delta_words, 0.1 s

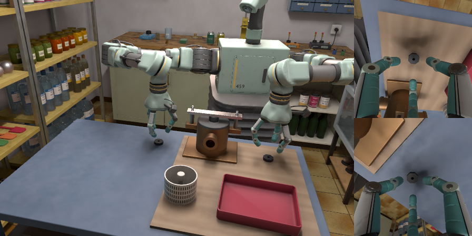R -53 502 919, 0 100 0, -99 0 -11, 48, tips 0 -32 146, 28 16 147, -27 16 147. L 324 488 819, 0 100 0, 44 0 -90, 63, tips 0 40 146, 34 -19 146, -34 -19 146. Base. Camera 1446, 1 44 90, 100 -3 0

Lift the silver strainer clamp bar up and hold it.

R right 2 up 64 near 2 ccw 6 open 1t500500500i500500500m500500500 L up 69 cw 8 open 2t500501500i501499500m499499500 B500500500
